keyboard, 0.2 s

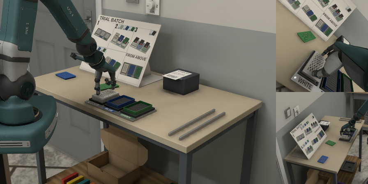R -132 529 1439, -5 100 5, 68 0 73, 44, tips 15 7 124, 16 89 125, 6 43 74. Base. Camera 581, 0 35 94, 100 0 0

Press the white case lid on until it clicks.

> f2 x6 thumb 0 -1 0 index 0 -1 -1
